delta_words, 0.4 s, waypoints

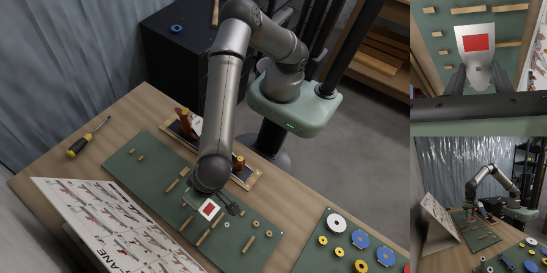R -1 727 292, -14 98 11, -63 0 -78, 40. Base. Camera 1639, 2 82 57, 100 -3 0

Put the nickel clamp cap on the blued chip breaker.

R right 42 up 25 away 139 tipaway 15 tipleft 19 close 10 B500500500
